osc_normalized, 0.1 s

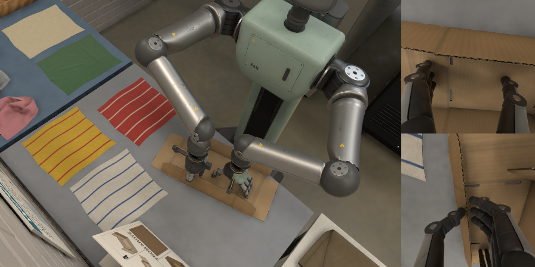R 487 -24 61, 0 1 -100, -98 -21 0, 8, tips 0 -14 145, 23 11 147, 0 12 147, -23 12 147. L 408 102 17, 1 1 -100, 24 -97 -1, 126, tips 0 75 145, 23 -74 147, 0 -74 147, -23 -73 147. Base. Camera 917 223 1202, -44 -25 -86, -61 78 8

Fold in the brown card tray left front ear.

[0.000, 0.000, 0.000, 0.000, 0.000, 0.000, 0.91, 0.000, 0.000, 0.000, 0.000, 0.000, 0.000, 0.000, 0.000, 0.000, 0.000, 0.000, 0.000, 0.000, 0.000, 0.000, 0.000, 0.000, 0.000, -1.00, 0.000, 0.000, 0.000, 0.000, 0.000, 0.000, 0.000, -0.004, -0.010, 0.000, 0.000, 0.000, 0.000, 0.000, 0.000]
